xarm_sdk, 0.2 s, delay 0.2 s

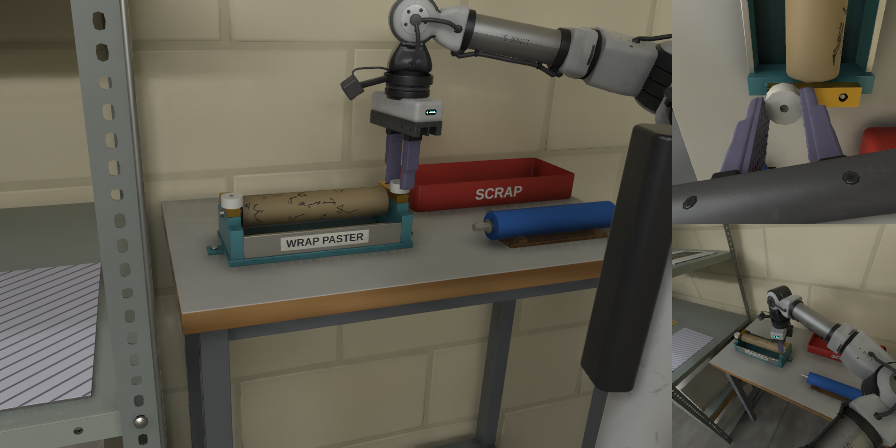R 634 259 99, -1 2 -100, 88 48 0, 26. Camera -227 385 350, 94 -4 -35, -3 -100 3
arm.set_servo_cartesian([634.5, 258.9, 99.5, -179.9, -1.2, 118.7])
arm.set_gripper_position(201)

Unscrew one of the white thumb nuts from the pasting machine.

arm.set_servo_cartesian([635.7, 257.1, 102.6, -180.7, -0.4, 169.6])
arm.set_gripper_position(0)
